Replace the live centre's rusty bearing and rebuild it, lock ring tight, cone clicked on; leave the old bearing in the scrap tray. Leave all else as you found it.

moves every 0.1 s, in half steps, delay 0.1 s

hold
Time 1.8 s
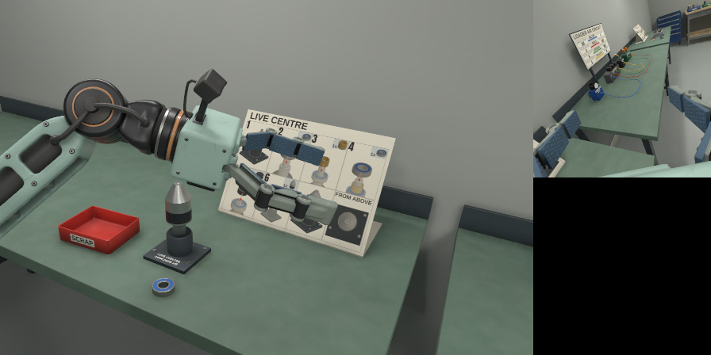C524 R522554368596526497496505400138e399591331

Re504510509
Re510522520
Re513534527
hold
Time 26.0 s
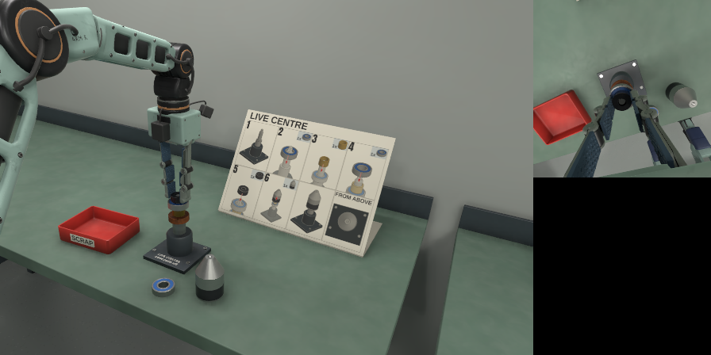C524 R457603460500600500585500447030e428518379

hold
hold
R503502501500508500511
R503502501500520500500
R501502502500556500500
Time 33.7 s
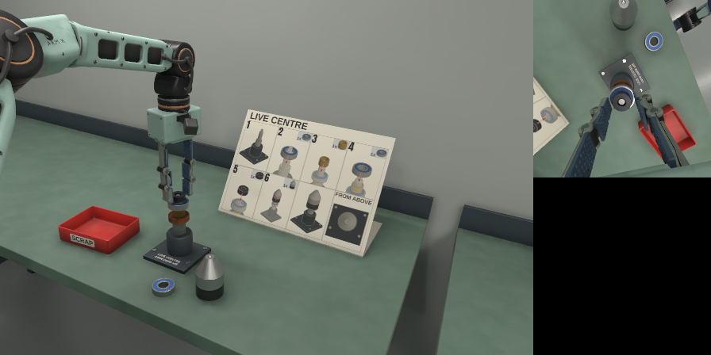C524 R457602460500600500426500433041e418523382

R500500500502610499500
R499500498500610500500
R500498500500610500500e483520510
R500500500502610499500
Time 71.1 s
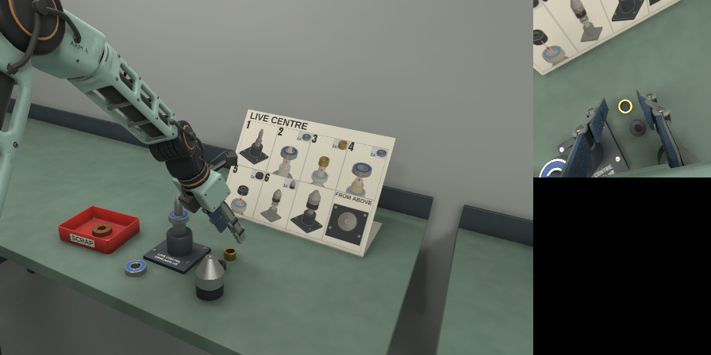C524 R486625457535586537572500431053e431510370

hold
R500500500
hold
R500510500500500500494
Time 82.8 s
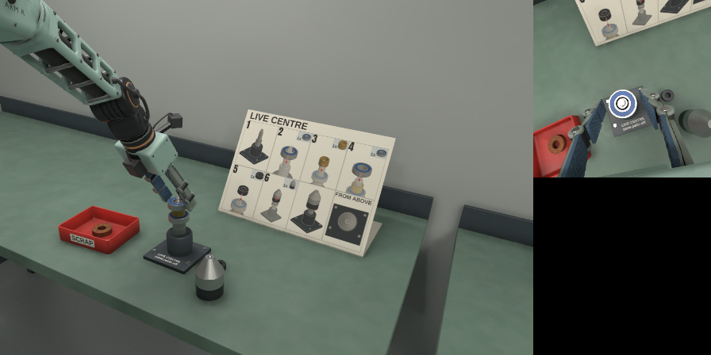C524 R457607459527587542584500446061e422501357

R484490438492504507500
R498506422484508512495
R520526428477510516500
R539542449475510520500
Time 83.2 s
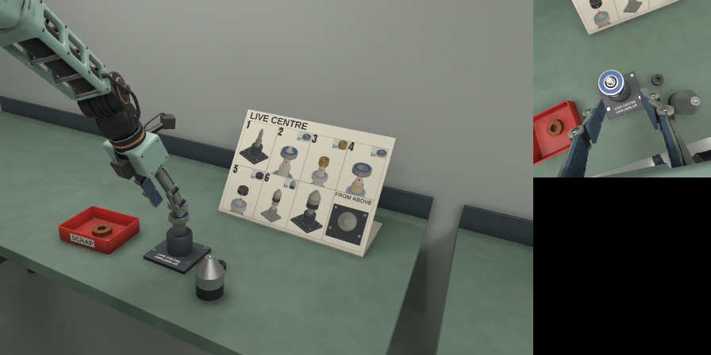C524 R454605447524590536583501444060e424496348

R556550473471510522500e537526555
R569550494473512521500e542542575
R575548516475512520500e552556588
R578546530476510519500e560568592
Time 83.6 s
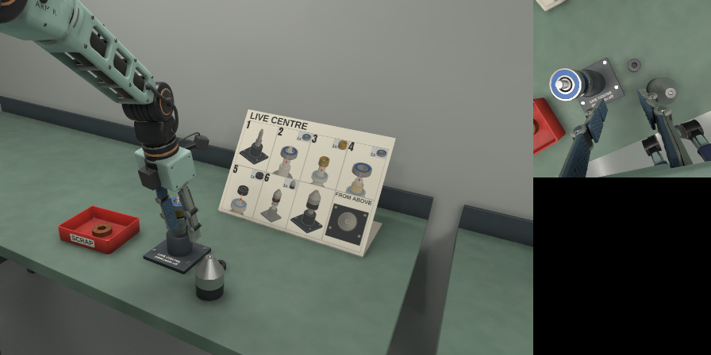C524 R465615440512598517578501437056e432501358

R570548531481508516500
R554548524486506511500
R530542515
R511532507498502501500e526520512
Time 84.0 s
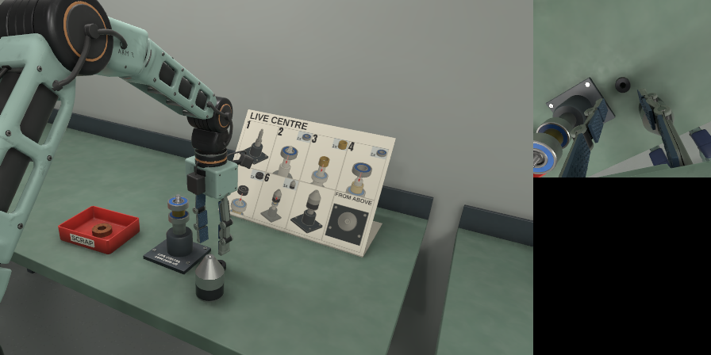C524 R480625446501600501574500432056e444516375

R501518502
hold
R500500500
hold
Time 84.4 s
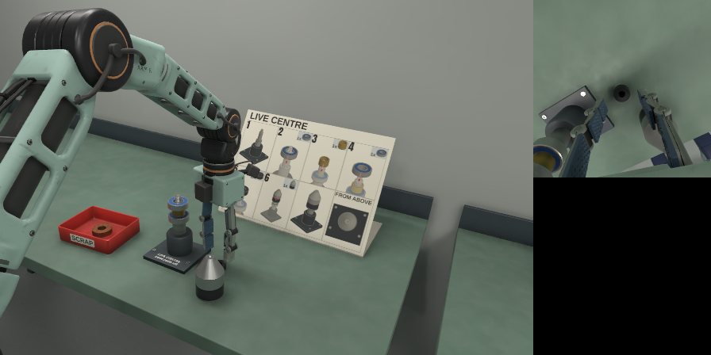C524 R481630447500600500573500432056e448519377

R500502500500500500494
R500514500
R501528502
R503534501
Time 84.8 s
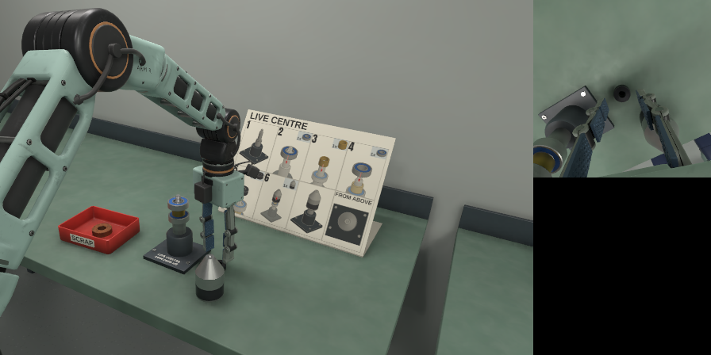C524 R481631447500600500573500432050e448519378

R500530500
R500524500e514506501
R500518500502500499469e517504497
R502512499
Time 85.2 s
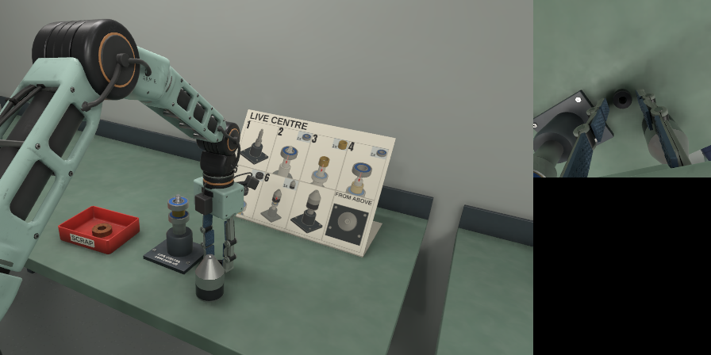C524 R481637447500600500573500432050e450522379

hold
hold
R500500500
hold
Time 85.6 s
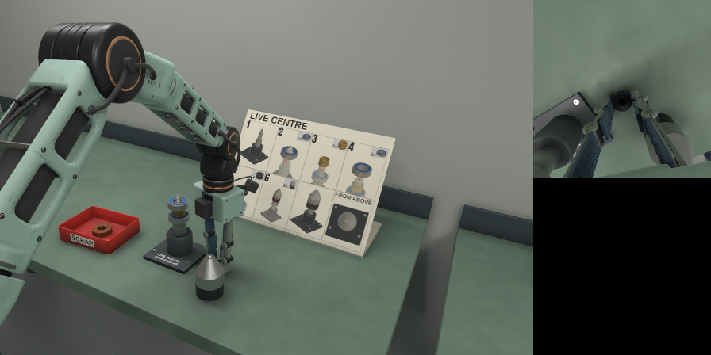C524 R481639447500600500573500432031e451522379

hold
R500472500
R500440500
R500414500
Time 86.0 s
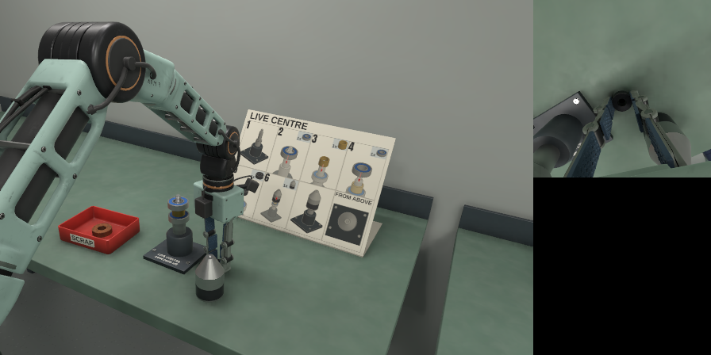C524 R481637447500600500573500432030e451521378

R500402500
R498396501
R493398504498498501500
R475406513498494501500e481482488
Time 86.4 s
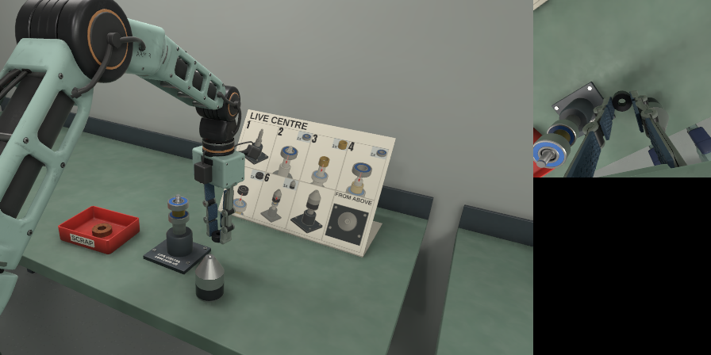C524 R481616447501600501573500432030e449514372

R454418525500490500500
R434440537500486500500
R422462544500484500500
R420480545500484500500
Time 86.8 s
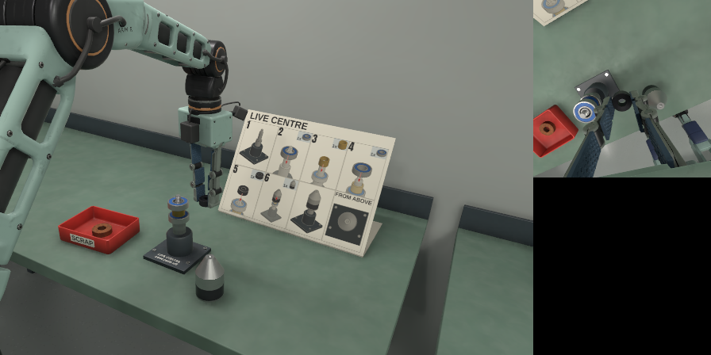C524 R472598452500600501578500437030e444511370

R430494539500484500500
R456510524
R481522511501496502500
R495518503
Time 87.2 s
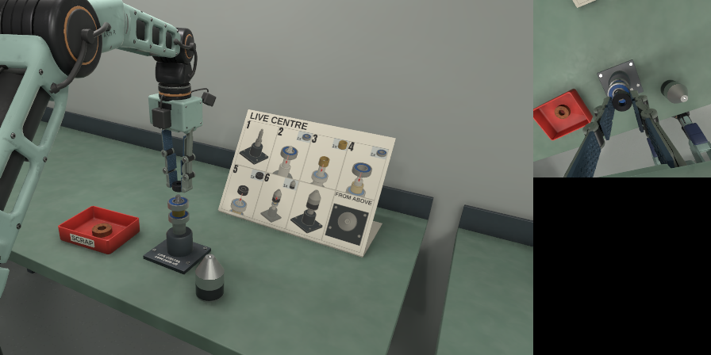C524 R458597460501600500584499446030e440515375

hold
R500500500500500500500
hold
hold
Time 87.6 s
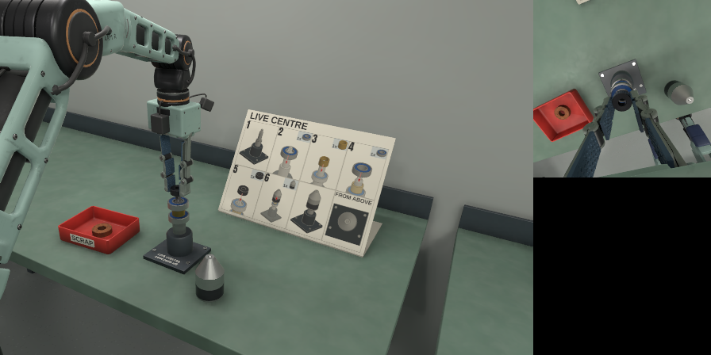C524 R457599461500600501584500446030e440515375

R502506499
R502514499
R500518500
R500516500500502500500
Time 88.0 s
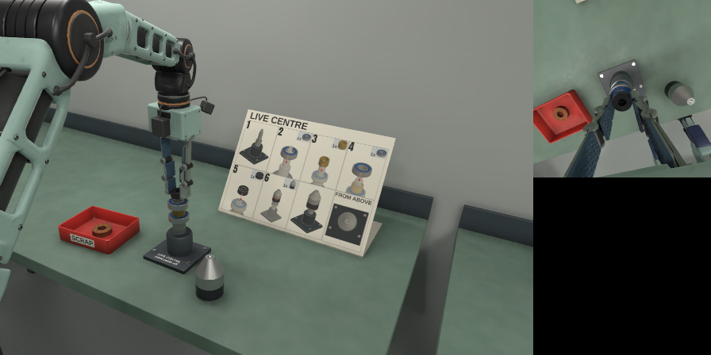C524 R457601460500600500584500446030e440515376

R500510500500512500500
R500504500500528500500
R500504500500562500500
R500504500500592500500e475504505
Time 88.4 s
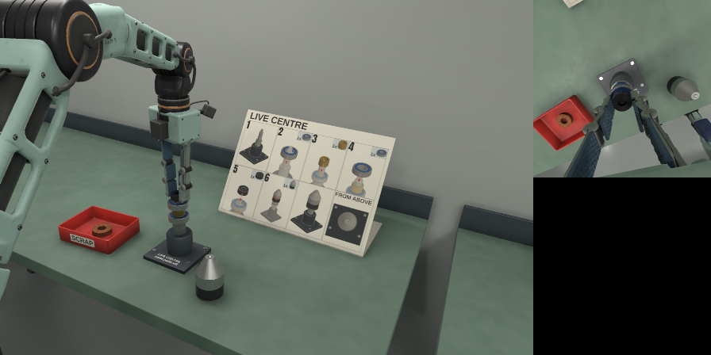C524 R457602461500600500575500433030e440516376

R500504500502606499500
R500504500502612499500
R500504500502612499500
R500504500500612500500
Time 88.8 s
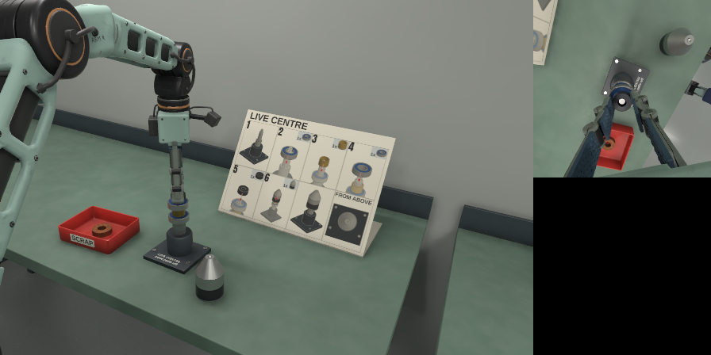C524 R457603461500600500504500400030e435516377

R500504500500612500500
R499504498502612499500e473504505
R499504498502612499500
R499504498502612499500
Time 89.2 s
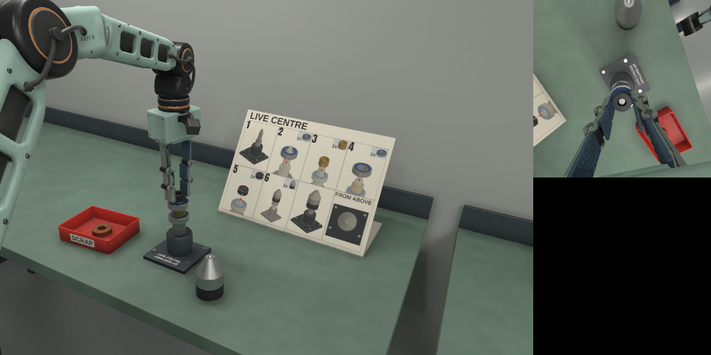C524 R457603461500600500429500429030e431518378

R499502498500612500500
R499502498500610500500e472510507
R499502498500612500500
R499502498500612500500
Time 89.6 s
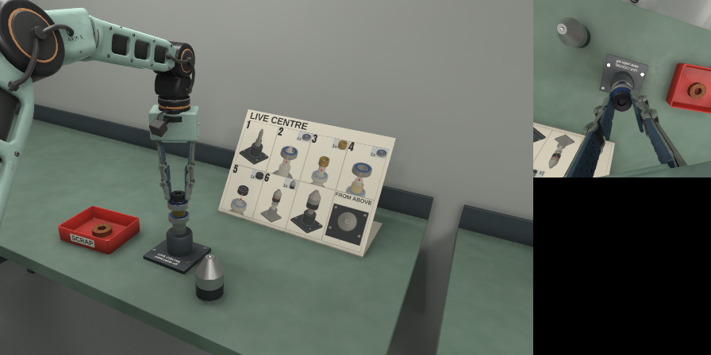C524 R457603461500600501400500505030e426519380

R499502498502612499500
R498502497502610499500
R498502497500610500500e475514508
R497502499500612500500
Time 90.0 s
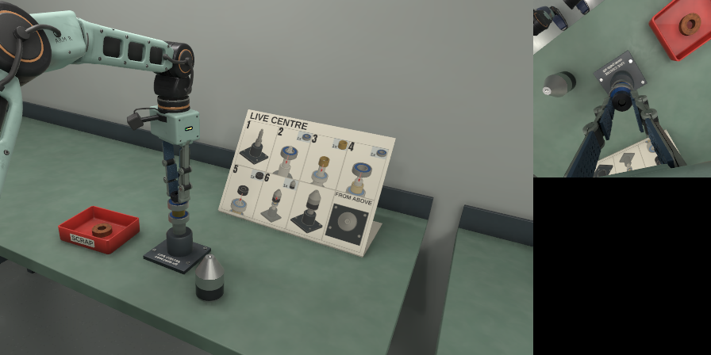C524 R458603461500600501436499577030e421521381

R496502498500610500500
R497502499500610500500
R496502498500612500500
R496502498502612499500e475518508
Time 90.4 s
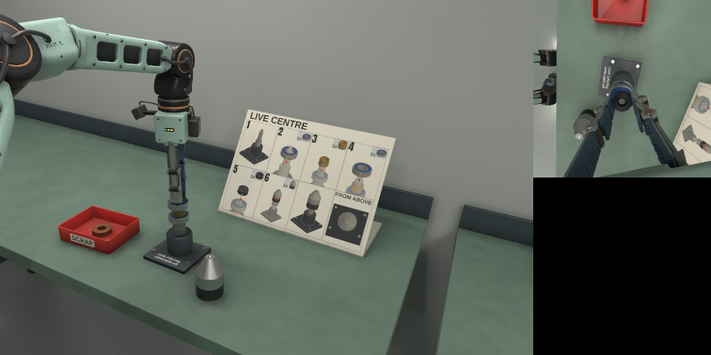C524 R458603461500600500515500599030e417524383

R496502498502610499500
R497502499502610499500
R497502499502610499500
R497502499502602499500e479518508
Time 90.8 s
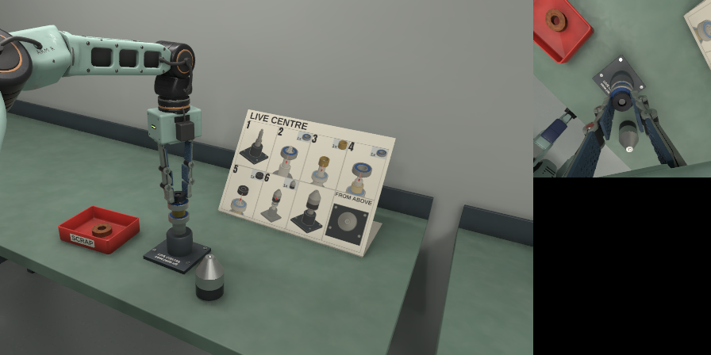C524 R458603461500600500583500556030e413528385

R497502499502564499500
hold
hold
hold
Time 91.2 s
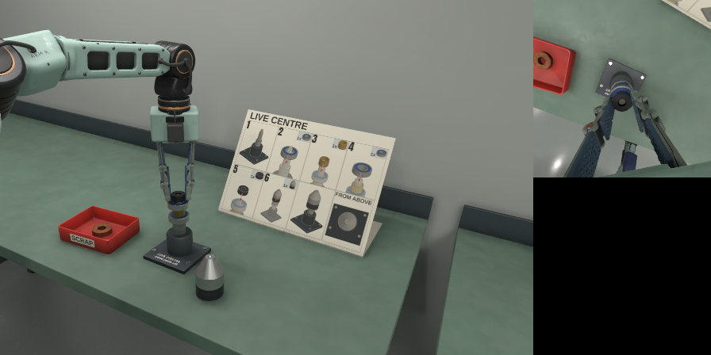C524 R458603461500600501598500520030e411530386

R497502499500494500511
R497502499500482500500
R497502499499446498500
R500500500499408498500
